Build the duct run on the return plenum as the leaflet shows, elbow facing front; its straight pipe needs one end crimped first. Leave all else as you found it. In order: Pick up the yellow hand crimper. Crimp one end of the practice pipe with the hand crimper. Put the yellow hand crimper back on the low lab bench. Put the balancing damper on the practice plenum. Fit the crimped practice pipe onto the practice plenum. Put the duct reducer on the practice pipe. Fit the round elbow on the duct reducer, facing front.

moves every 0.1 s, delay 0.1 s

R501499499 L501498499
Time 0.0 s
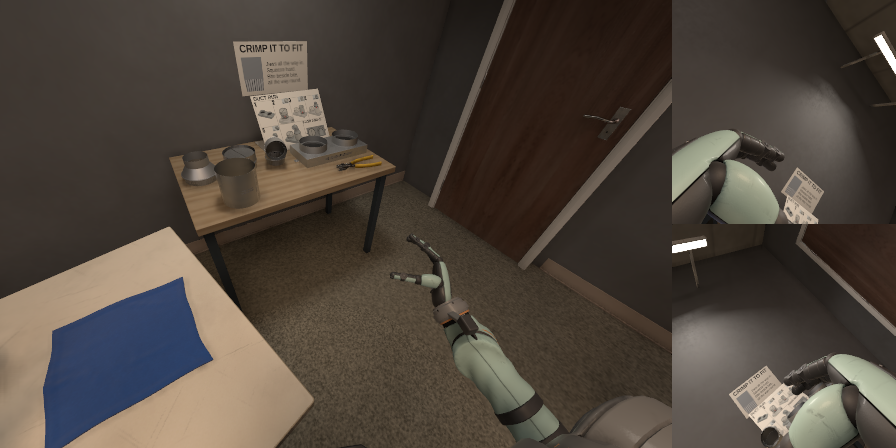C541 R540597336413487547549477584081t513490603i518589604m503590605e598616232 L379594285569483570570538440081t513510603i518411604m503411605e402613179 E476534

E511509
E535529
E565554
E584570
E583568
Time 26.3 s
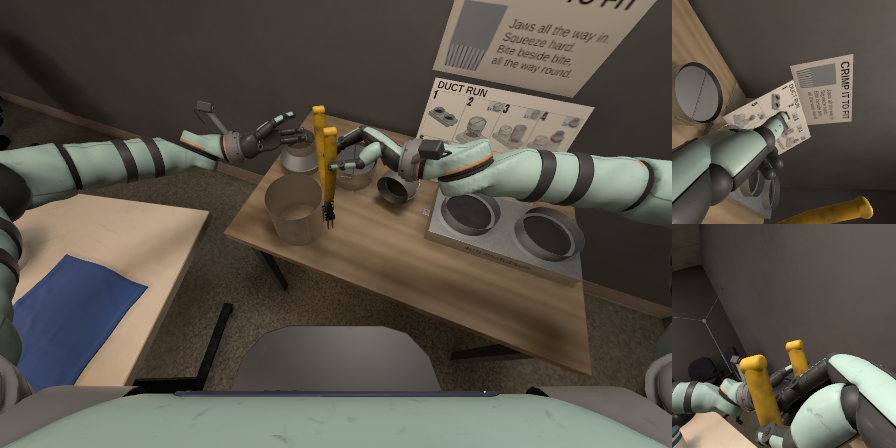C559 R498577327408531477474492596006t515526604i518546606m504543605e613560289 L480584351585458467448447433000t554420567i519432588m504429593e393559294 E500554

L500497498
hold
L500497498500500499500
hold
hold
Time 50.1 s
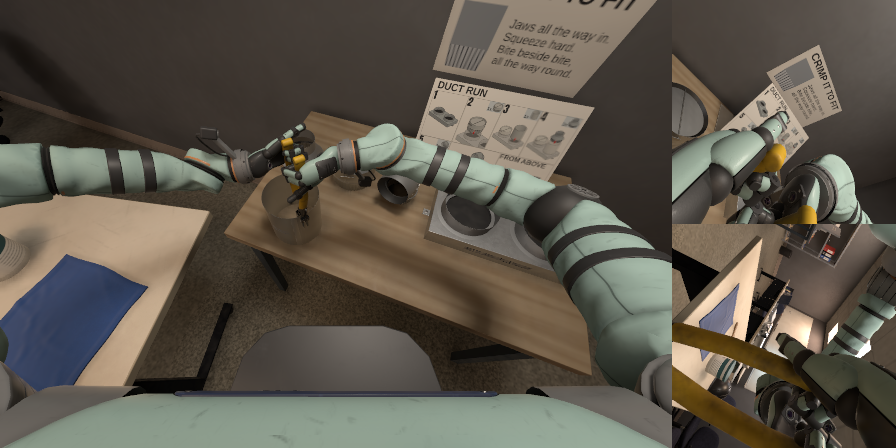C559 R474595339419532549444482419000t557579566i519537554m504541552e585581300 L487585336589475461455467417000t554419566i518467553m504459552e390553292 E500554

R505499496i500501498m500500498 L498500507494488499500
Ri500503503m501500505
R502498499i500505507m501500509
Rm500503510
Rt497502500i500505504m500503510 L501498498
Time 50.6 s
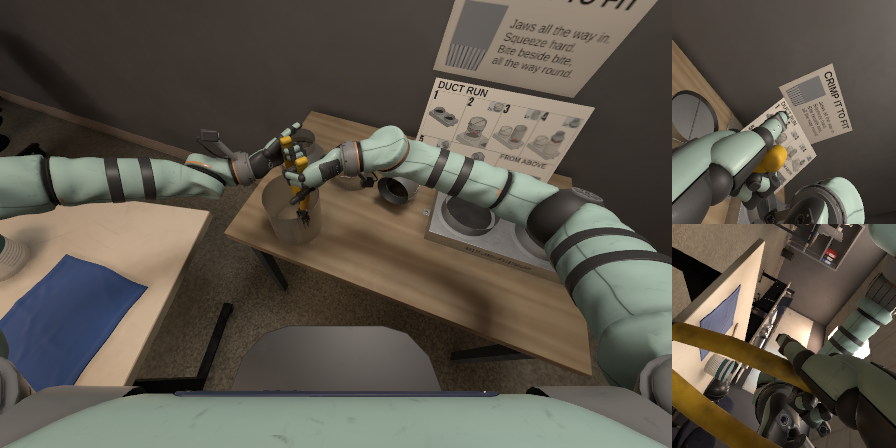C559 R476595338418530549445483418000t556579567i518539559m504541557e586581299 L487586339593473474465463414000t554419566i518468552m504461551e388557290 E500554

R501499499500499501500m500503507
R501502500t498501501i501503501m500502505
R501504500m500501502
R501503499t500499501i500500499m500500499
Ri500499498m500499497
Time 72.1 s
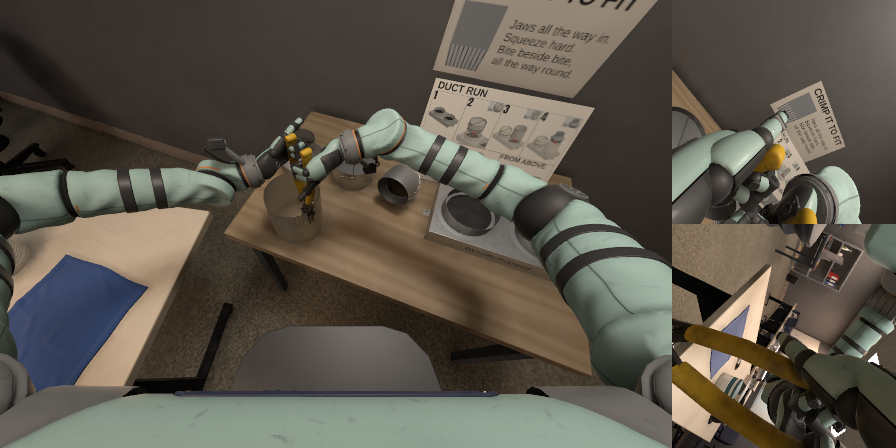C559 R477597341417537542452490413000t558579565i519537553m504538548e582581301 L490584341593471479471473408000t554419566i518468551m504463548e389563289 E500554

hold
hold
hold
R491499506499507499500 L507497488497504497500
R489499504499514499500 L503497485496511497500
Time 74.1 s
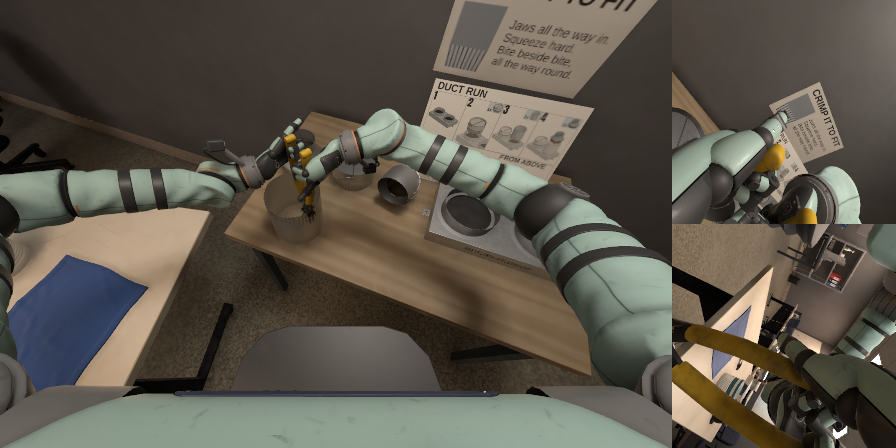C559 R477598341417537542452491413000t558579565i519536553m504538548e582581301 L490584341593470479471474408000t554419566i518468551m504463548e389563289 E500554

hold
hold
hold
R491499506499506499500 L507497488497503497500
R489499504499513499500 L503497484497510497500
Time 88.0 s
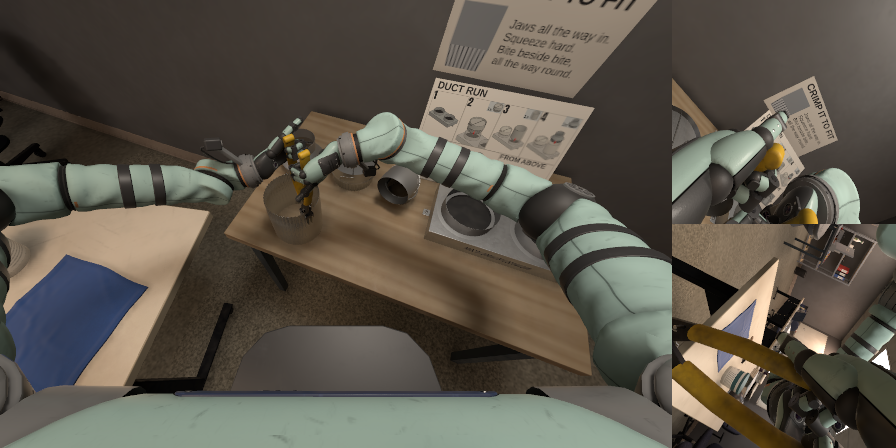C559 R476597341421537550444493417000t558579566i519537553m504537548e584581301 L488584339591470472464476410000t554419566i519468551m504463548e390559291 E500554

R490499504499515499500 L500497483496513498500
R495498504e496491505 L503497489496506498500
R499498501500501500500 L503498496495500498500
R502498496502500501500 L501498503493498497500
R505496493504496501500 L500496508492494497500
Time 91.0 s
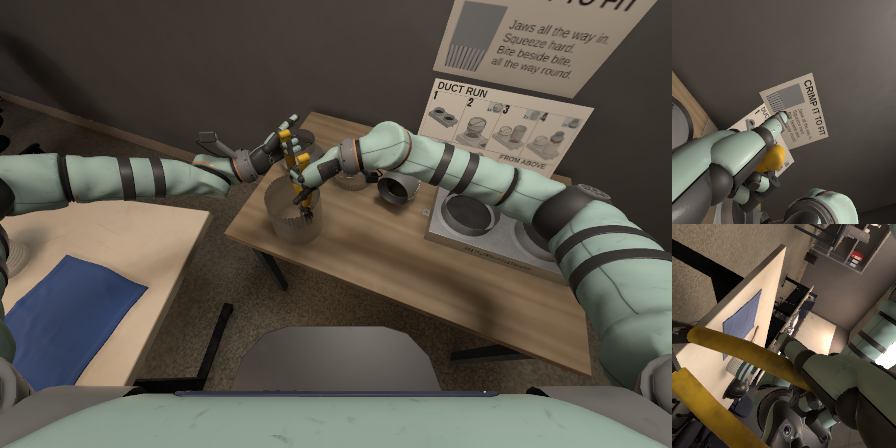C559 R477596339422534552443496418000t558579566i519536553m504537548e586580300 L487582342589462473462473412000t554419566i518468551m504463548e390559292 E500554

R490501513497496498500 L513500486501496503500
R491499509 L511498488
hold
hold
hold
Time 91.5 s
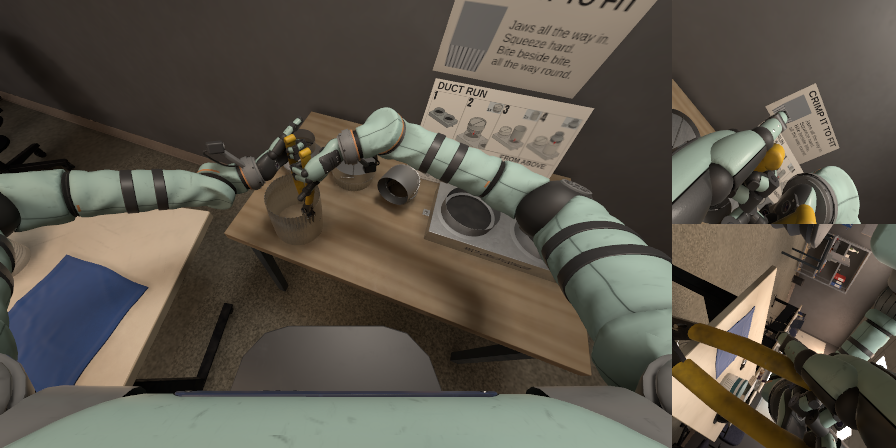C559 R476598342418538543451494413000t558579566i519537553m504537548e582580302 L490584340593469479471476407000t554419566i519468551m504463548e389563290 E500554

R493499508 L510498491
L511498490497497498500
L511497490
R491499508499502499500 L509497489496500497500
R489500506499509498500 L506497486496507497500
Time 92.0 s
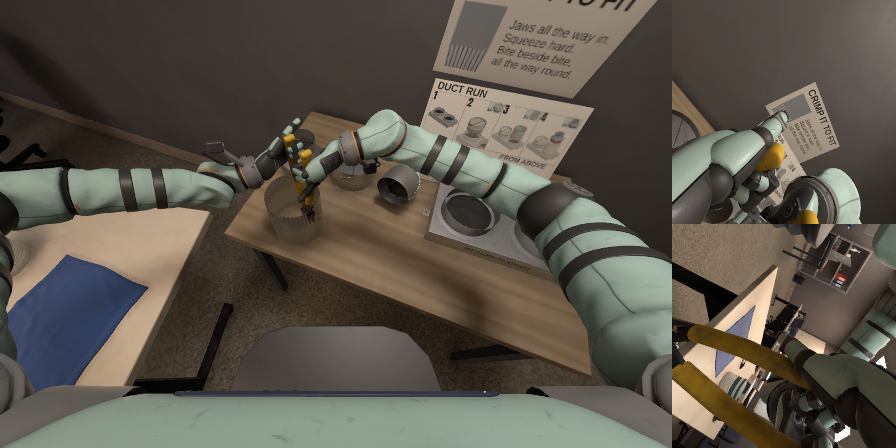C559 R477597341418537544451494413000t558579566i519537553m504537548e582580301 L489584340593469478470476408000t554419566i519468551m504463548e389562290 E500554

R488500505499515498500 L503497483496512497500
R488500505499517499500 L501497482496515498500
R490499505499514499500 L502497484496512498500
R494499504499507499500 L503498489496505498500
R498498502500502500500 L503498496495500498500
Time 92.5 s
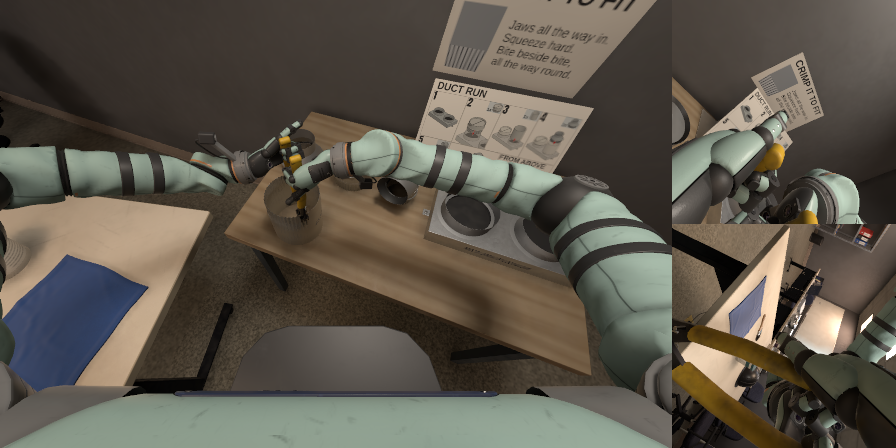C559 R474598340431537563431494428000t558579566i519537553m504537548e586576302 L486584337584468457449476418000t554419566i519468551m504463548e392555294 E500554

R502498496502500501500 L501498503493498497500
R505496494504496502500 L500496508492494497500
R509491497503489501500 L503491510494487498500
R510492502501483500500 L507492508497482499500
R507500506499481500500 L509500504499481501500
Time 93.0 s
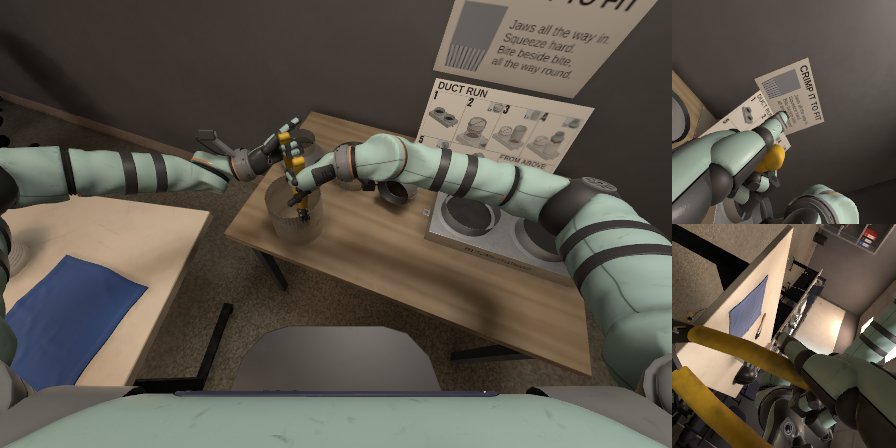C559 R476596339428534561434496425000t558579566i519536553m504537548e588578300 L486583340585462464453473416000t554419566i518468551m504463548e392556293 E500554

R501505509498485499500 L510505498501485503500
R493503512497492498500 L513502489502492503500e498515494
R490499512498498498500 L513499486501497502500
R492499509
R493499508500500500500 L512497489
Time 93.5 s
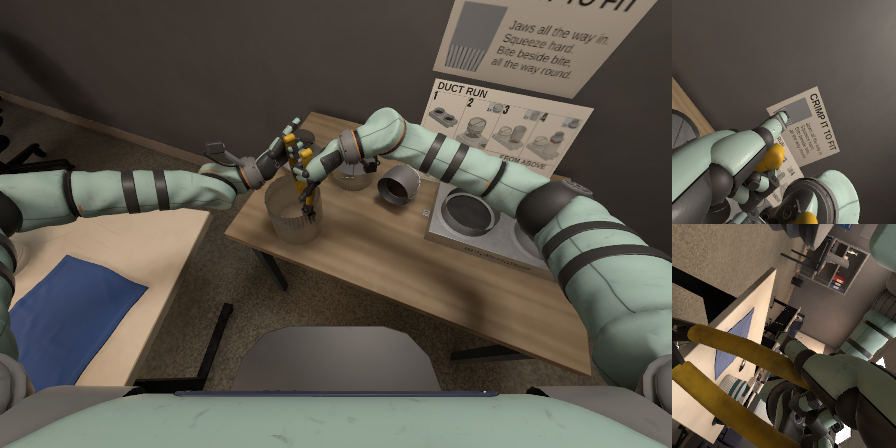C559 R477598342418538543452494413000t558579566i519536553m504537548e582580302 L489584341592468480471476407000t554419566i519468551m504463548e390563290 E500554

hold
hold
hold
hold
hold
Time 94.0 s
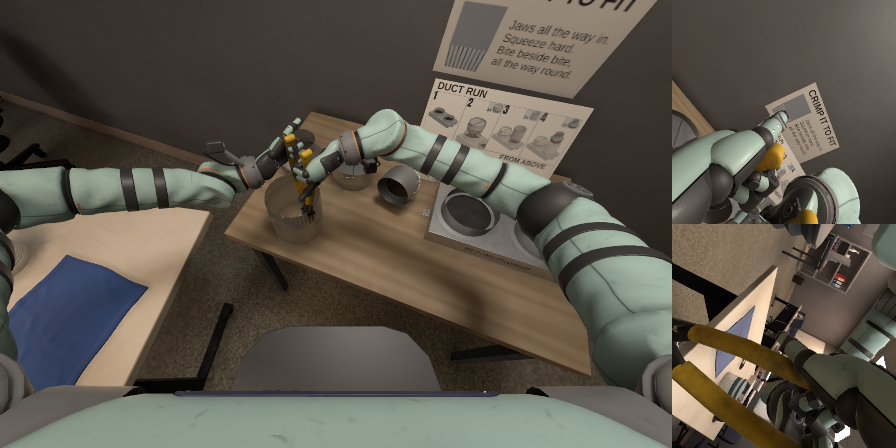C559 R477598341418537544451494413000t558579566i519536553m504537547e582580301 L489584341592469478470476408000t554419566i519468551m504463548e390562290 E500554

R490499507499507498500 L507497487497504498500
R488499505499514498500 L503497483496511497500
R488499504498517499500 L502497482496514497500
R489499505498516499500 L502497482496514498500
R493499505499509499500 L503497487496508499500
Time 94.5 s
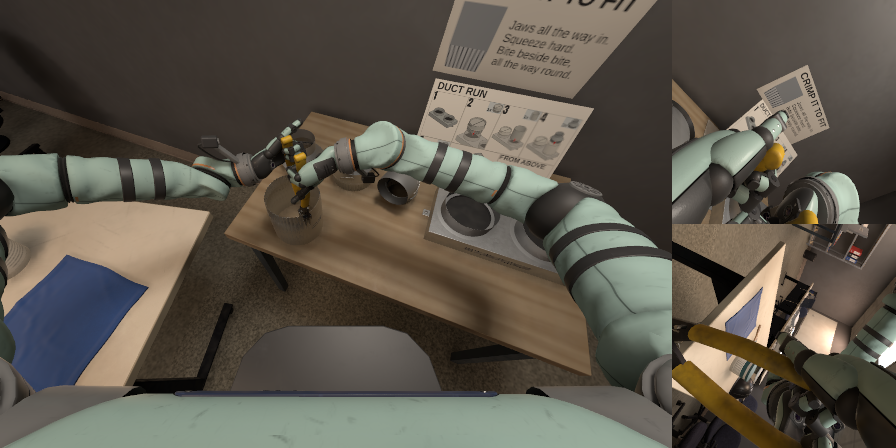C559 R475598340427537557436494423000t558579566i519536553m504537548e585579301 L487584338587468463455476414000t554419566i519468551m504463548e391556293 E500554

R497498503500503499500 L504498493
R501498499501500500500 L502498500494498497500
R503497494503498501500 L499497506492496496500
R507493495503492501500 L501493509493490497500
R509490499502485501500 L505490509495484499500
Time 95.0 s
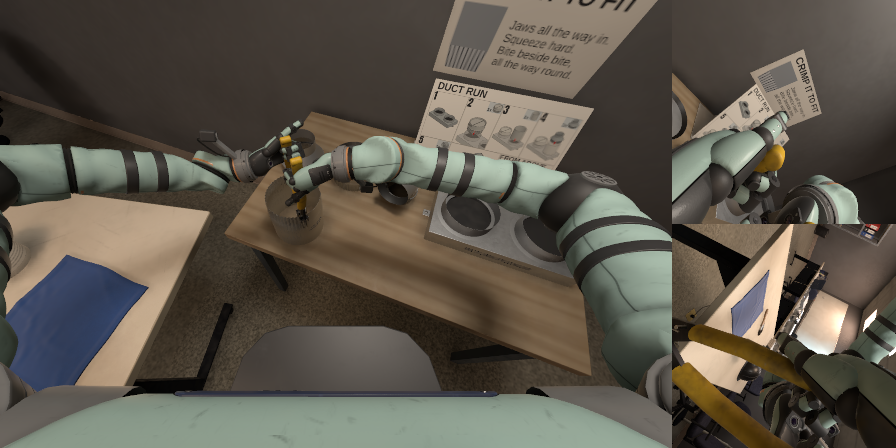C559 R475597339432535564430495429000t558579566i519536553m504537548e588576301 L486584338583464458447474419000t554419566i518468551m504463548e393556295 E500554

R508497504500482500500 L508496506498481500500
R505504508498483499500 L509504501501482502500
R496504511497489499500 L512504493502489503500
R490501513497496498500 L514500486501496503500
R491499509 L511498487
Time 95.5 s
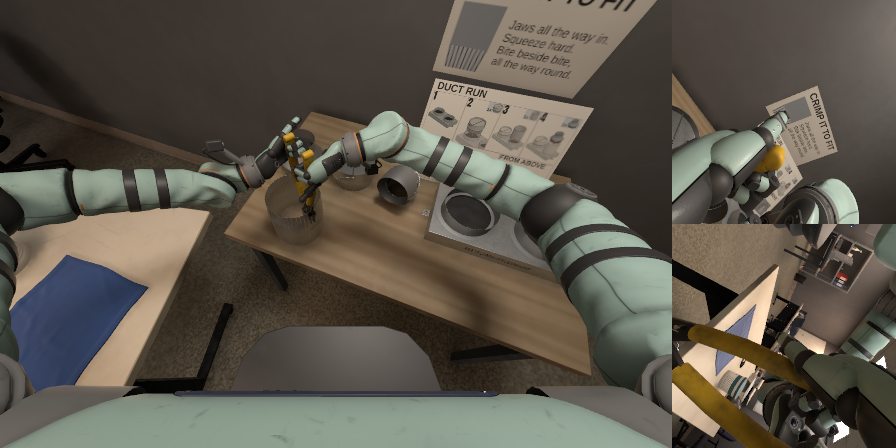C559 R477597341418536544451494413000t558579566i519536553m504537548e583580301 L489584342592465481471475408000t554419566i518468551m504463548e390563290 E500554

hold
hold
L509498492
R493499508
hold
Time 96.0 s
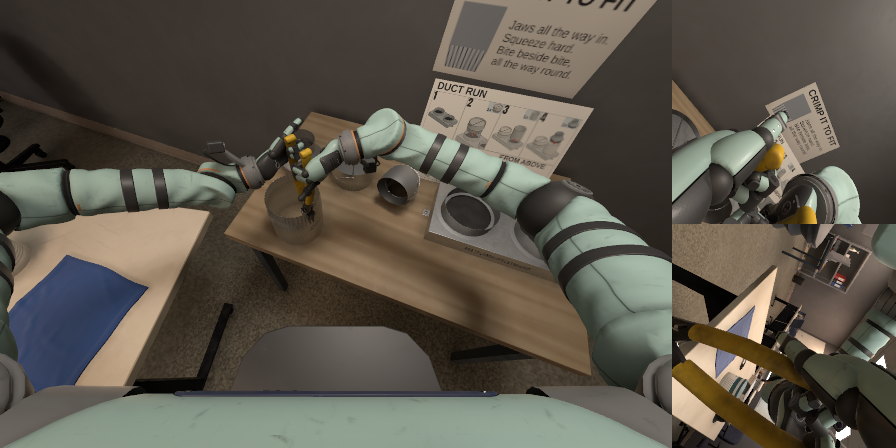C559 R477598342418537544451494413000t558579565i519536553m504537547e582580302 L490584341593469478470476408000t554419566i519468551m504463548e389562290 E500554

hold
hold
R491499507499506498500 L507497487497504498500
R488500505499514498500 L504497483497511497500
R488500504498517499500 L502497482496514497500
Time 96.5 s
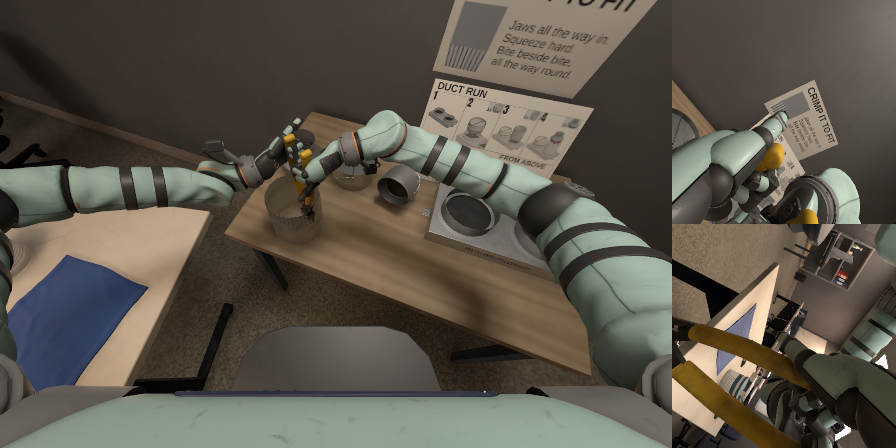C559 R476598341420537547447494415000t558579566i519537553m504537547e583580301 L489584340591469474466476409000t554419566i519468551m504463548e390560291 E500554

R489499504498516499500 L502497482496514498500
R493499505499509499500 L503498487496507498500
R497498504 L504498494495501498500
R500498499501500500500 L502498500494498498500
R503497494504499502500 L499498506492496497500
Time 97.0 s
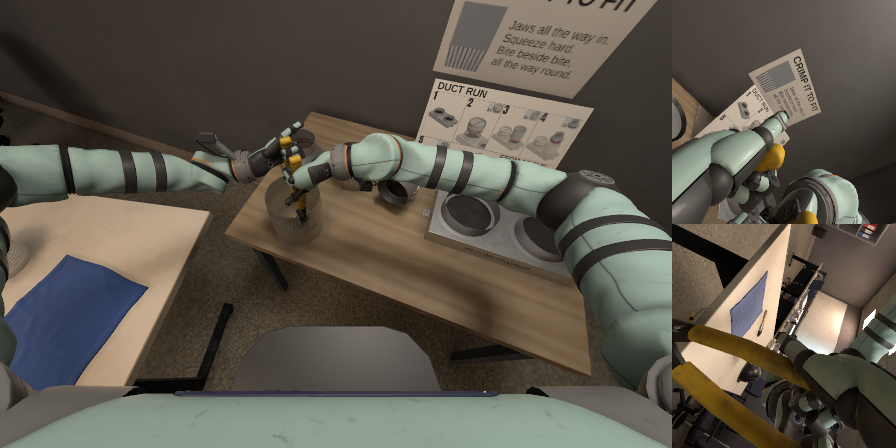C559 R474598340432537563430494429000t558579566i519536553m504537548e587575302 L486584337583467455447476419000t554419566i519468551m504463548e393555294 E500554

R507493495503492501500 L500494509493490497500
R509490499502485501500 L504490508495484498500
R508496504500482500500 L508496505498482500500
R505504508498483499500 L510504501501483502500
R496504511497489499500 L512504493502489503500
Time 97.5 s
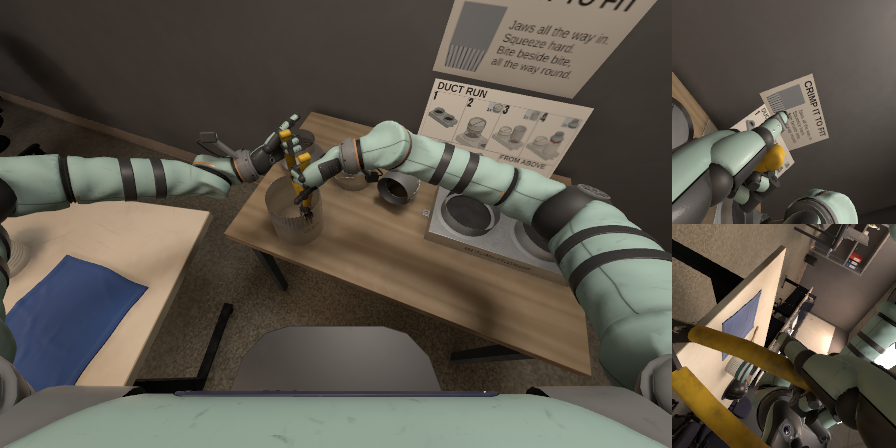C559 R477596340422534552444496418000t558579566i519536553m504537548e586580300 L487583342589462474462473412000t554419566i518468551m504463548e391559292 E500554

R490501513497496498500 L513500486501495503500e499510496
R491499509 L511498488e500504499
L512498488
hold
L510498492497498498500
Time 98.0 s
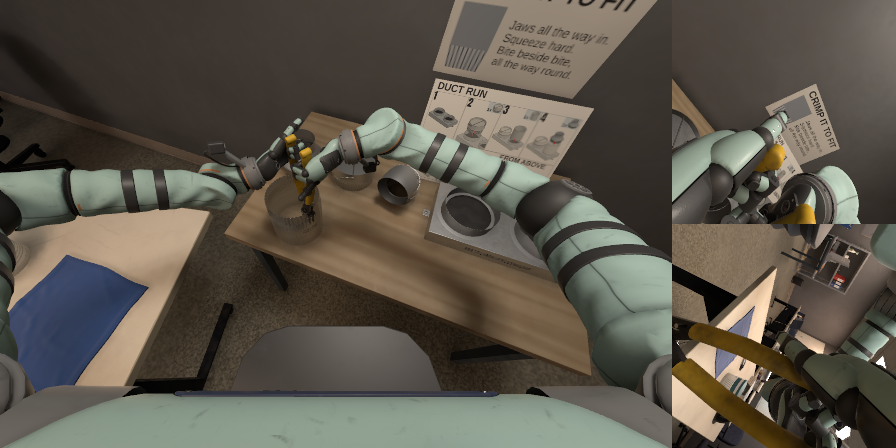C559 R477598342418538543451494413000t558579565i519536553m504537548e582580302 L490584341593469479471476407000t554419566i519468551m504463548e390562290 E500554

hold
hold
hold
hold
R490499507499507498500 L507497487496504497500
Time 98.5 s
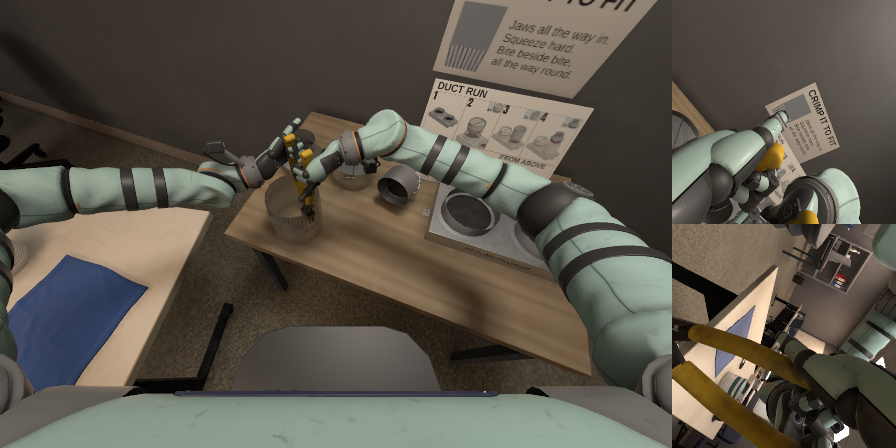C559 R477598341418536544451494413000t558579566i519536552m504537547e583580301 L489584341593469478470476407000t554419566i519468551m504463548e390562290 E500554

R488499505498514498500 L503497483496511497500
R488499504498517498500 L502497482496514498500
R489499505499516499500 L502497482496514498500
R493498505499510499500 L503497487496508498500
R497498503499503499500 L504497493
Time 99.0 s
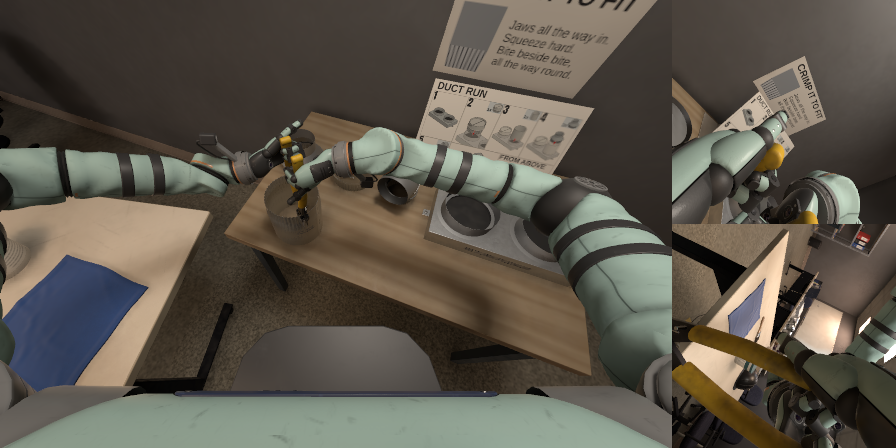C559 R474598340430537562432494427000t558579566i519536553m504537547e586577302 L486584337585469458450476417000t554419566i519468551m504463548e392555294 E500554

R501498499501500500500 L502498500494498498500
R504497494503498501500 L500497506492496497500
R507493495503492501500 L501493509493490497500
R509490499502485501500 L504490508496484498500
R508497504500482500500 L507496505499481500500
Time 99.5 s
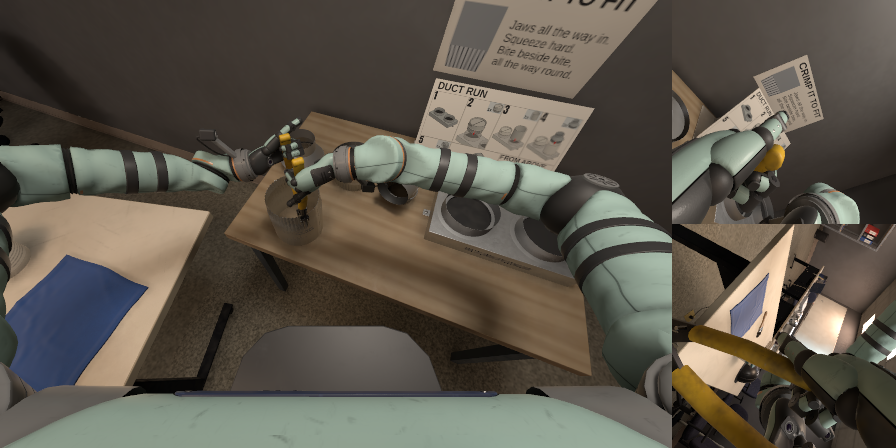C559 R476596339429534562433496426000t558579566i519536553m504537548e588577301 L486583340585463462451473417000t554419566i518468551m504463548e393556294 E500554

R505504508498483499500 L510504502500482502500
R496504511497489499500 L512504493501489503500
R490501513497496498500 L514500486501496503500
R491499509 L511498488500499502500
L512498488
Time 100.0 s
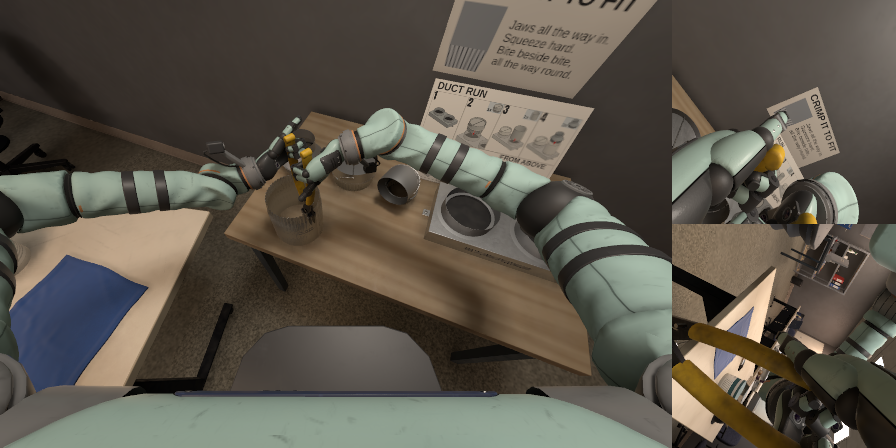C559 R477598341418538542452493413000t558579565i519536552m504537547e582579302 L489584341592467481472475407000t554419566i519468551m504463548e389563290 E500554

hold
hold
hold
hold
R492499508499499499500
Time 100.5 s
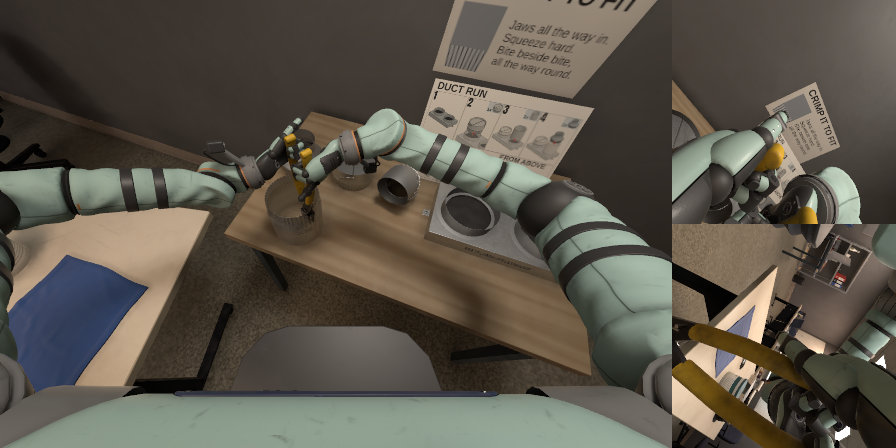C559 R477598342418537544451494413000t558579565i519536552m504537547e582580302 L490584341593469478470476407000t554419566i519468551m504463548e389562290 E500554

R492499509
R492499508499502498500 L509497489497500497500
R490499506499509498500 L506497486497506497500
R488499505498514498500 L503497484496511497500
R489499505498516498500 L502497483496513498500
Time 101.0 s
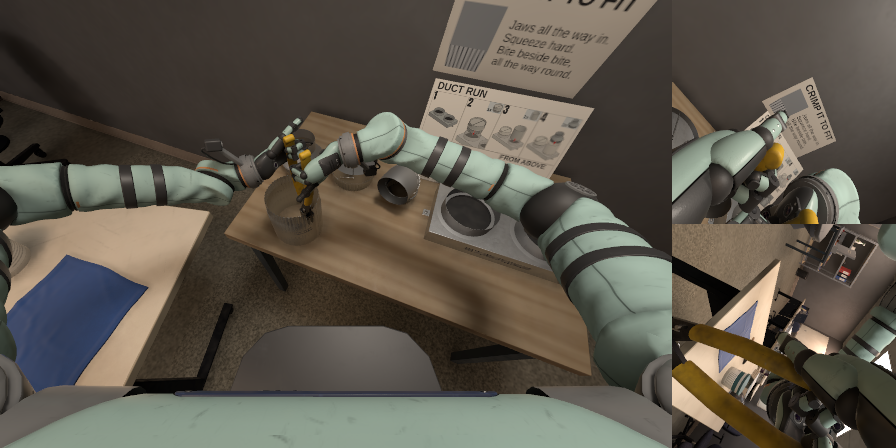C559 R476598341421537549445494417000t558579566i519536553m504537547e584580301 L489584339591469472464477410000t554419566i519468551m504463548e390559291 E500554

R491499505499513499500 L503497485496511498500
R495498504 L504498489
R499498501500501500500 L504498496495499498500
R502498496502500501500 L501498503493498497500
R505496494503496501500 L499496508492494497500
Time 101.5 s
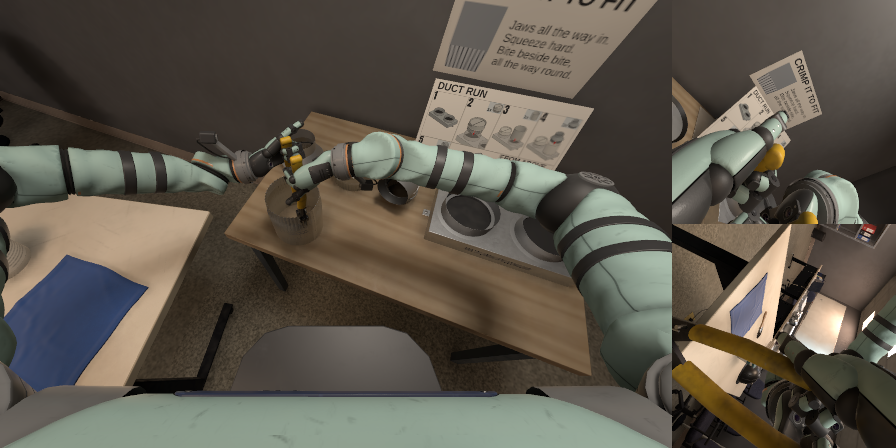C559 R475597340431536563431494428000t558579566i519536553m504537548e587576302 L487584337584467457448476418000t554419566i519468551m504463548e393555294 E500554

R508491497503489501500 L501491509494488498500
R508492501501485501500 L505492506497484499500
R506500505499483499500 L508500503500482501500
R501505509498486498500 L510505498501485502500
R493503512497493498500 L513503490501493503500
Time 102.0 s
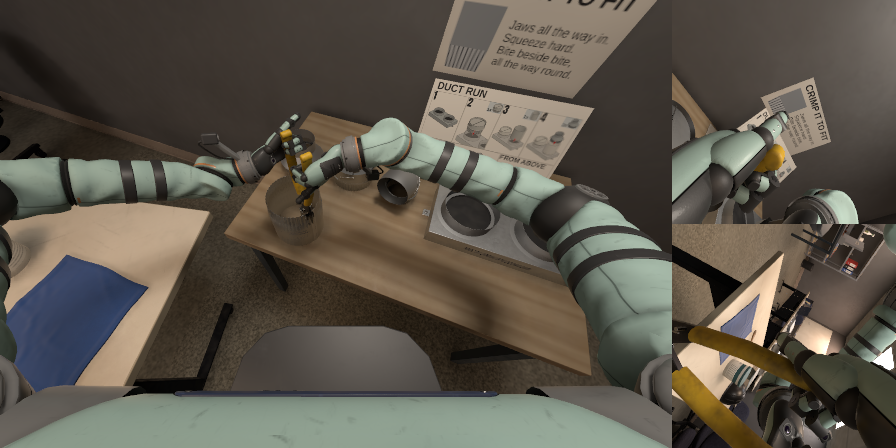C559 R478596340420535549446496416000t558579566i519536553m504537548e586580300 L488583342590463476465473410000t554419566i518468551m504463548e390560291 E500554

R490500511497498498500 L513499486501498503500
R492498509
R493498508
hold
hold
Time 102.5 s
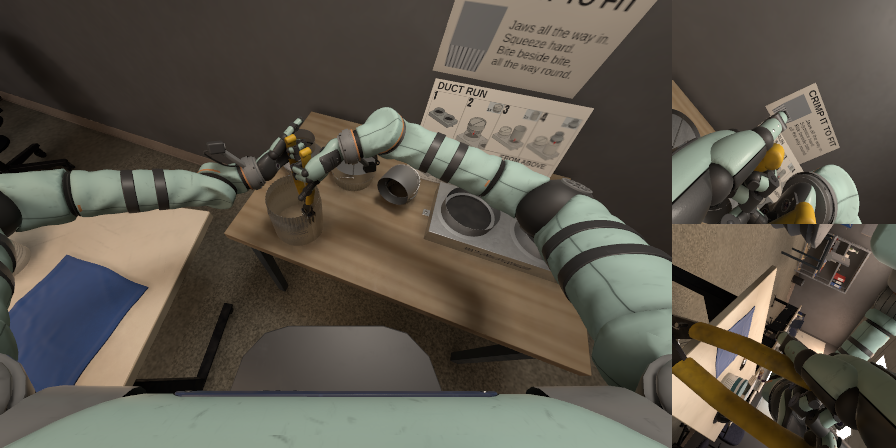C559 R477598342418538543451493413000t559579565i519536552m504537547e582579302 L490584340593469479471476407000t554419566i519468551m504463548e389563290 E500554

hold
hold
L511497490
hold
hold
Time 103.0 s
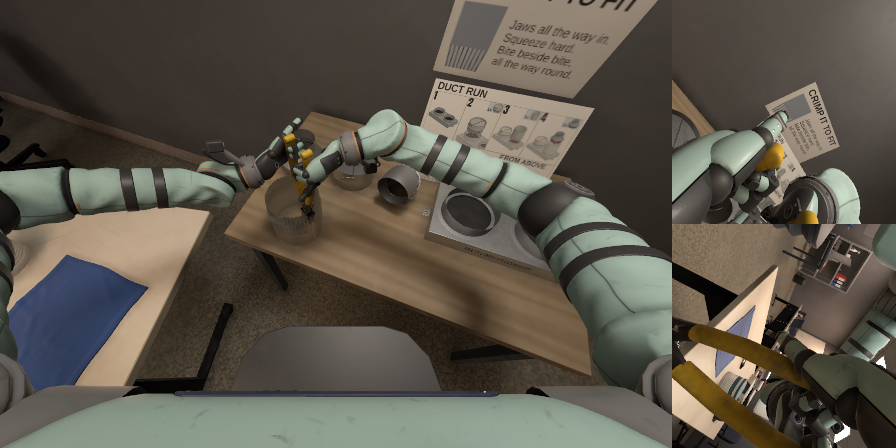C559 R477598341418537544451494413000t558579565i519536552m504537547e583580301 L489584341592469478470476408000t554419566i519468551m504463548e390562290 E500554

R492498510 L512497490
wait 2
R490499507498506498500 L508497486496503497500
R489499504498514498500 L504497483496511497500
R488499504498517498500 L503497482496514497500
R489499505498516498500 L502497482496513498500
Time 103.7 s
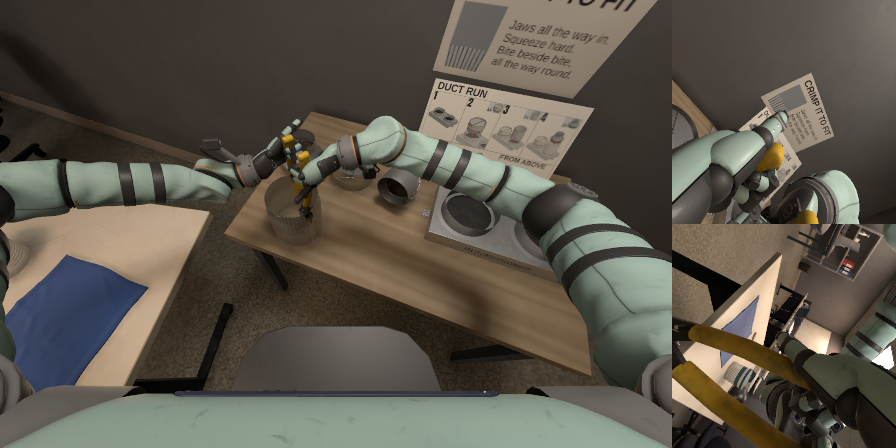C559 R476598341423537553442494419000t558579566i519536553m504537547e585580301 L488584339590469468460476411000t554419566i519468551m504463548e391558292 E500554

R493498505499509499500 L503497487496507499500
R497498504e495499503 L504497493496501498500
R501498499501500500500e499505499 L502498500494498497500
R504497494503499501500 L500497506492496497500
R507493495503492501500 L501493509493490497500
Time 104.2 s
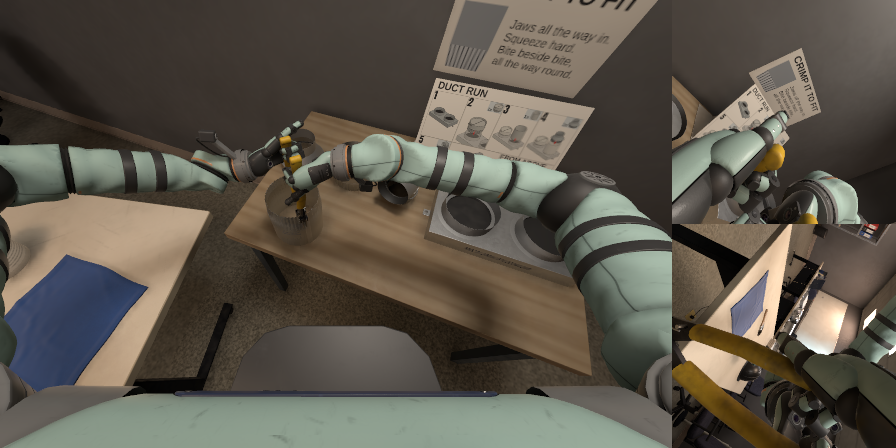C559 R475597340432536564430494429000t558579566i519536553m504537548e587576302 L486584337583466456447475419000t554419566i519468551m504463548e393555294 E500554

R509490500502485501500 L504490508496484498500
R507496504500482500500 L507496505499482500500
R504504507498483499500 L509504501500482502500e495520491
R496504511497489498500 L512504493501488503500e497517493
R490501513497496498500 L514500486501496503500e499512495
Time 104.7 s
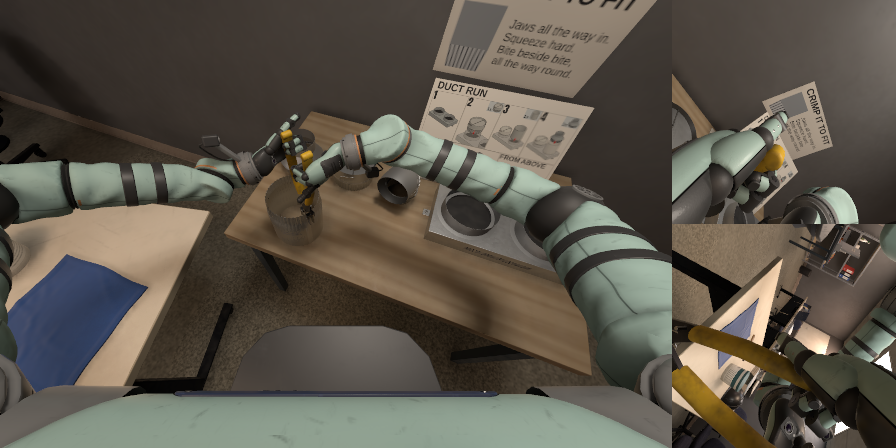C559 R478597340419535547449495414000t558579566i519536553m504537548e585581300 L488583342591463479468474409000t554419566i518468551m504463548e390561291 E500554

R492499508 L511499488500499502500
R493499508 L512498488
hold
R493499508
hold
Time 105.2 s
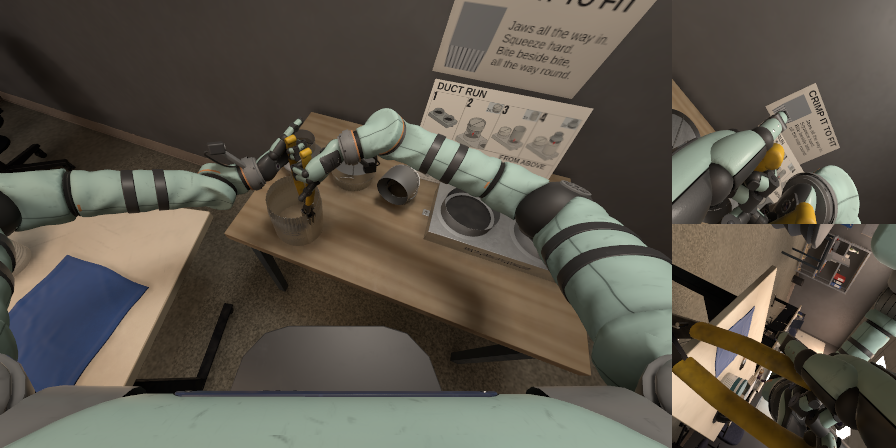C559 R477598342418538543451494413000t559579565i519537552m504537547e582580302 L490584341593469479471476407000t554419566i519468551m504463548e389562290 E500554

hold
hold
R492499509499499499500
hold
hold
R495499506 L509498494
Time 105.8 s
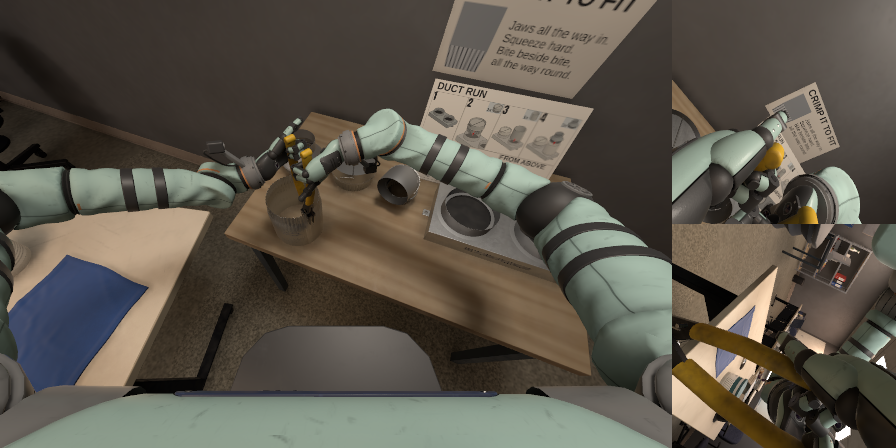C559 R477598342418537544451494413000t558579565i519537552m504537547e582580302 L489585341593469478470476408000t554419566i519468551m504463548e390562290 E500554

R497499503 L506498497
R500498499501499500500 L501498501495497497500
R503497495502499502500 L497498504494497496500
R504495494503499503500 L496496505494497496500
R504491495503499502500 L497492503495498496500
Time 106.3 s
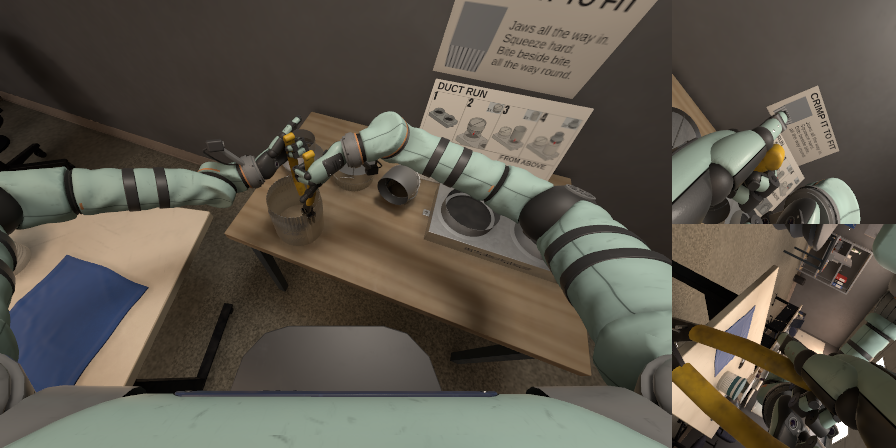C559 R478597340417535544451495413000t558579566i519536553m504537548e584581301 L489584343592465481470474408000t554419566i519468551m504463548e390562290 E500554

R503481497502499502500 L499482501496498497500
R501471498 L500471501
R503467499501501500500 L503467500498500500500
R506468500501502500500 L508469500499502500500
R514477503500504501500 L516477502499504500500
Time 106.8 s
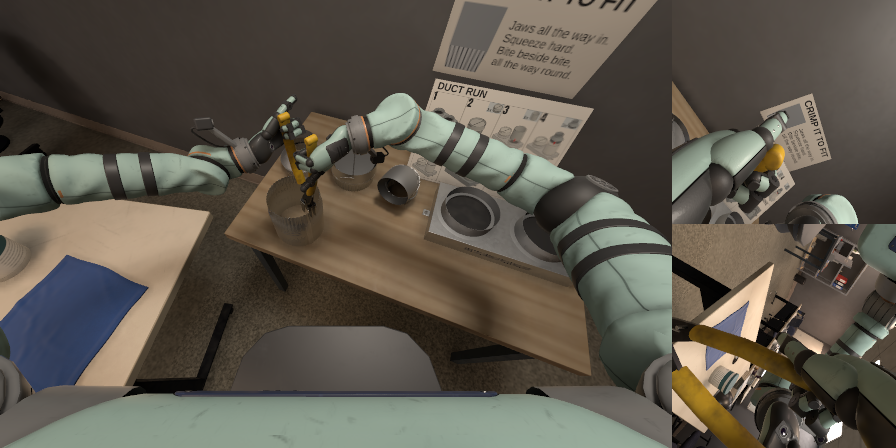C559 R480586340417532546451496413000t558579566i519536553m504537548e587577301 L488573344591462482470471409000t554419566i519468551m504463548e388557290 E500554

R521487505500506501500 L524487504499506500500
R525493506501507500500 L529493504499507500500
R526495506501508500500 L529495504499507500500
R525496506500508501500 L529496504499507500500
R523496505500507501500 L526496503499507500500
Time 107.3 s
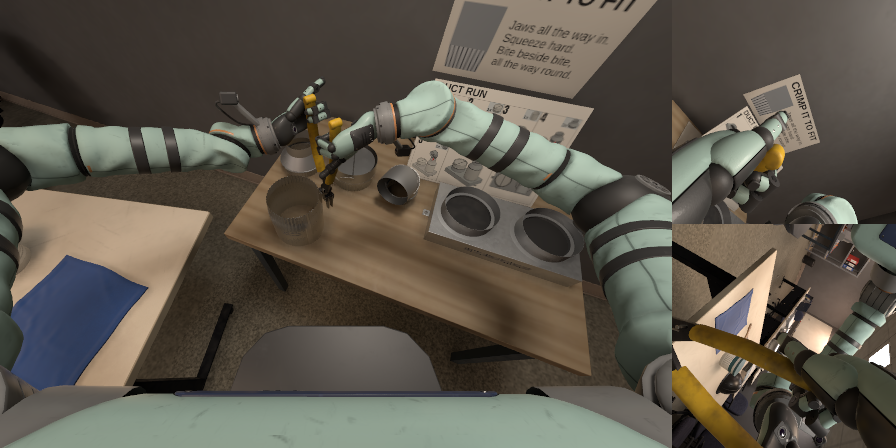C559 R492581343423532556440496420000t558579566i519536553m504537548e597572298 L501568347587461471458472414000t554419566i519468551m504463548e397553298 E500554

R514496503501505500500 L516497501
L506498499499501501500
R499498499
hold
Rm501503495
